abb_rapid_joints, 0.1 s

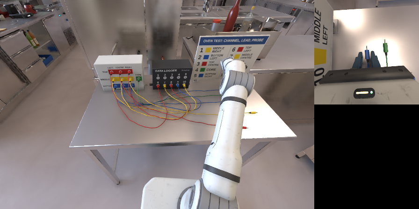R joints 19 59 51 -32 58 76, 764 -346 16, 9 -50 -86, -99 -16 -1, 24. Torso joints 438. Base. Head 3 46. Camera 4 154 591, 70 4 -72, 5 -100 0
MoveAbsJ [18.9,59.2,51.1,-31.7,58.2,76.4], vmax, fine, tool0;
g_MoveTo 24.3;
Set_torso [437.8];
Set_base [0.0,0.0,0.0];
Set_head [3.1,45.7];

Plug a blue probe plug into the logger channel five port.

MoveAbsJ [18.9,59.3,51.0,-31.7,58.2,76.4], vmax, fine, tool0;
g_MoveTo 0.3;
Set_base [0.1,0.0,0.0];
